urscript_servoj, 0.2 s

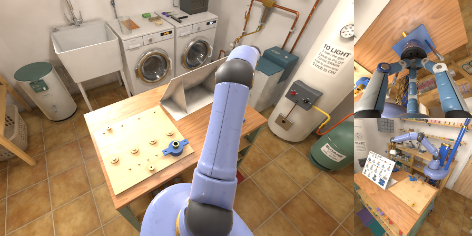R joints 41 48 -17 66 14 68 94, 433 -449 152, 1 0 -100, -88 -47 -1, 13, tips 0 -15 147, 12 6 146, -14 7 147. Torso joints 592. Base. Head -29 49. Camera 9 113 754, 58 -32 -75, -48 -88 0
servoj([0.7189, 0.8392, -0.3017, 1.1459, 0.2491, 1.1904, 1.6345])
rq_move(231)
set_thumb([0.000, -0.015, 0.147])
set_index([0.012, 0.006, 0.146])
set_middle([-0.014, 0.007, 0.147])
set_torso([0.592])
set_base([0.000, 0.000, 0.0000])
set_head([-0.4989, 0.8490])

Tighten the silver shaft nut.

servoj([0.7766, 0.8255, -0.1992, 1.1535, 0.1727, 1.1734, 1.1780])
rq_move(230)
set_middle([-0.013, 0.007, 0.147])
set_base([0.000, 0.000, -0.0003])
